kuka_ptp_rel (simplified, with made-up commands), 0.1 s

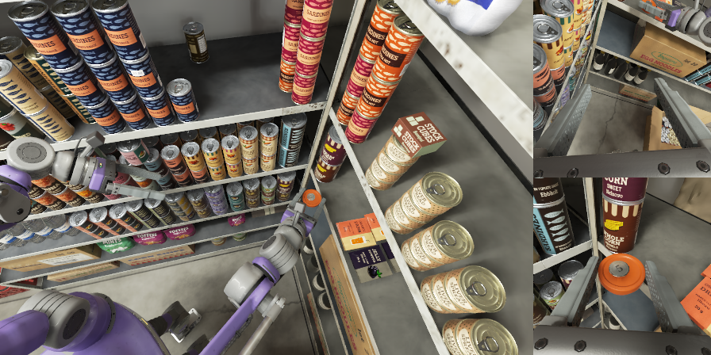R joints -5 15 115 26 20 152, 668 -83 100, 89 23 -40, 25 -97 0, 57. L joints 32 -28 81 53 71 130, 358 192 222, 61 -48 -63, -27 -87 41, 80. Torso joints 315. Camera 332 -203 793, 36 33 -87, 70 -71 2

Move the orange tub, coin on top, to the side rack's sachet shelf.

R: PTP_REL {A1 0.93, A2 2.90, A3 0.12, A4 -0.10, A5 0.18, A6 0.11}
R: GRIP(55.0)
